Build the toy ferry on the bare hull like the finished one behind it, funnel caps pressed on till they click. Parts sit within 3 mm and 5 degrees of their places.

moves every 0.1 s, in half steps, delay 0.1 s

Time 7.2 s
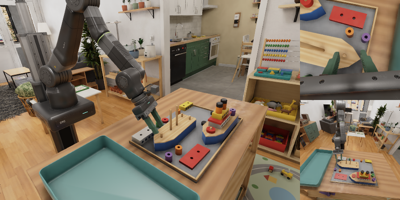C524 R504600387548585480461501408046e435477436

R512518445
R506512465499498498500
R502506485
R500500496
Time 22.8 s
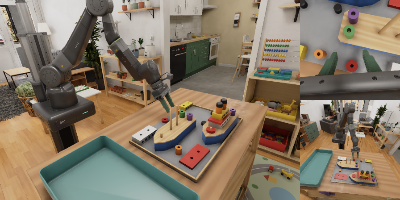C524 R518604445544587478456499410056e443476465

R458520520502516499500
R468514513502512499500
R481508507
hold
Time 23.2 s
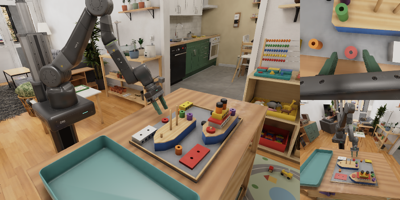C524 R510608449542587474447500416056e444477465

hold
R499500498
R502512496
R507526493
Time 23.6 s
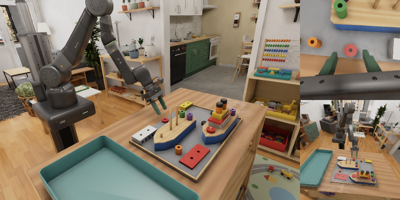C524 R510609448542587474447500415056e445478464

R512540490
R516546488501500502500
R511538491
R506524494
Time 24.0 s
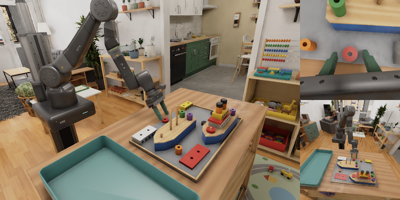C524 R513618446541587474446500416056e451485461

R502510496
hold
R497498499
R497498499499500498460
